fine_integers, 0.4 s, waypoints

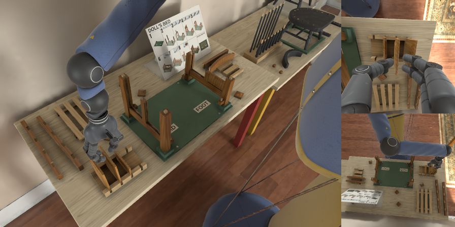R 701 220 946, 4 7 -100, 42 90 8, 20, tips 0 -22 176, 15 21 178, -15 21 178. Base. Camera 317 528 1694, 26 -59 -77, -91 -42 2
70140,21968,94575,6699,30477,1264,2046,0,-2215,17616,1517,2098,17796,-1517,2064,17825,0,0,0

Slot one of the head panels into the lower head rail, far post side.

69870,21951,91370,6805,30374,1358,2076,0,-2227,17614,1517,2139,17792,-1517,2073,17820,0,-2,0
